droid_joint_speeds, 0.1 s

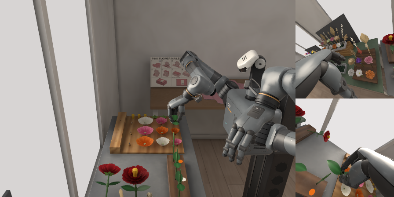R joints 113 61 -76 139 86 -92 111, 421 -4 290, 0 0 -100, 99 -15 0, 1, tips 17 33 123, 24 57 125, 6 44 67, -13 42 59. L joints 106 135 -58 103 -84 107 -155, 299 478 472, 1 0 -100, -82 -58 -1, 96, tips 17 13 122, 29 -106 123, 6 -107 125, -18 -107 121. Torso joints 583. Base. Camera 594 1067 910, -3 -91 -42, -100 4 -1

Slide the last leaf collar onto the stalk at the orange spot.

[-0.02, -0.14, -0.06, -0.03, -0.08, 0.00, 0.10, 1.00, 0.000, 0.000, 0.000, 0.000, 0.000, 0.000, 0.000, 0.000, 0.000, 0.000, 0.000, 0.000, 0.00, 0.00, -0.01, 0.00, 0.00, -0.01, 0.00, 0.00, 0.000, 0.000, 0.000, 0.000, 0.000, 0.000, 0.000, 0.000, 0.000, 0.000, 0.000, 0.000, 0.000, 0.000, 0.000, 0.00]
